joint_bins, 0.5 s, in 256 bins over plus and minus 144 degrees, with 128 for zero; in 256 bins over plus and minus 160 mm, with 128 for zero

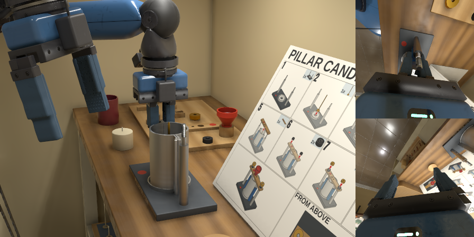R joints 23 -14 139 0 -110 7, 342 -326 1082, 23 -10 -97, 49 87 3, 94. L joints -33 18 76 0 -95 -46, 475 -39 943, 0 0 -100, 98 19 0, 19. Torso joints 845. Base. Camera 395 -861 1254, 13 94 -32, 99 -14 0

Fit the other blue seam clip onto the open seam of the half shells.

128 128 128 128 128 128 255 128 128 128 128 128 128 78 128 128 128 128
